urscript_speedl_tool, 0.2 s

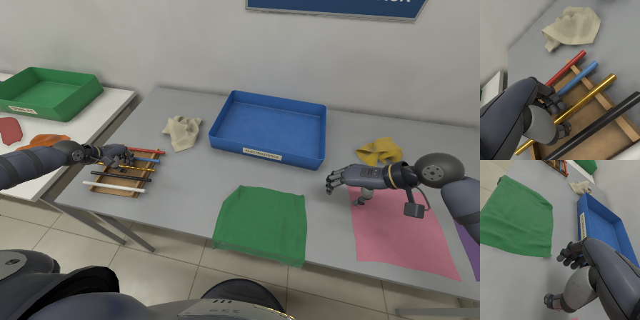R 307 520 269, 0 100 0, -84 0 54, 60, tips 15 9 124, 21 84 125, 4 84 125, -13 84 121, -28 87 109. L -439 609 443, 0 100 0, -26 0 -97, 22, tips 15 -28 124, 21 -65 125, 4 -66 125, -13 -66 122, -28 -68 109. Base. Head 10 52. Camera 642, 0 79 61, 100 0 0

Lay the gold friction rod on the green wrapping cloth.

speedl(in_tool([0.000, 0.000, 0.000, 0.00, 0.00, 0.00]), a=5) # right
rq_move(96) # right
set_thumb([0.000, 0.000, 0.000]) # right
set_index([0.000, 0.000, 0.000]) # right
set_middle([0.000, 0.000, 0.000]) # right
set_ring([0.000, 0.000, 0.000]) # right
set_little([0.000, 0.000, 0.000]) # right
speedl(in_tool([0.000, -0.001, 0.011, 0.00, 0.00, 0.00]), a=5) # left
rq_move(196) # left
set_thumb([0.000, 0.000, 0.000]) # left
set_index([0.000, 0.000, 0.000]) # left
set_middle([0.000, 0.000, 0.000]) # left
set_ring([0.000, 0.000, 0.000]) # left
set_little([0.000, 0.000, 0.000]) # left
set_base([0.000, 0.000, 0.00])
set_head([0.00, 0.00])
